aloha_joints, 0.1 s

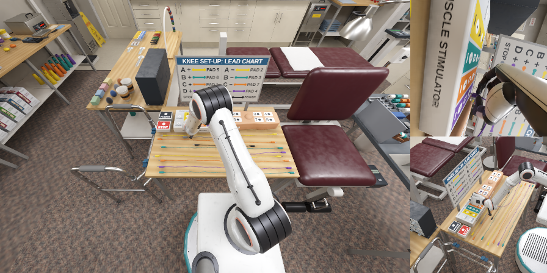R joints -26 55 98 74 -62 -79, 773 112 91, 46 -77 -44, 87 49 4, 0, tips 22 55 155, 29 81 157, 9 64 89, -14 62 79, -31 60 72. Torso joints 568. Base. Head 0 54. Camera 15 158 864, 58 0 -81, 0 -100 0
[-0.452, 0.957, 1.703, 1.298, -1.088, -1.382, 0.00, 0.022, 0.055, 0.155, 0.029, 0.081, 0.157, 0.009, 0.064, 0.089, -0.014, 0.062, 0.079, -0.031, 0.060, 0.072, 0.568, 0.000, 0.000, 0.000, 0.001, 0.951]

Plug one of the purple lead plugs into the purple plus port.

[-0.453, 0.957, 1.705, 1.298, -1.089, -1.383, 0.00, 0.022, 0.052, 0.155, 0.029, 0.083, 0.157, 0.009, 0.064, 0.089, -0.014, 0.062, 0.078, -0.032, 0.060, 0.071, 0.567, 0.000, 0.000, 0.000, 0.000, 0.951]
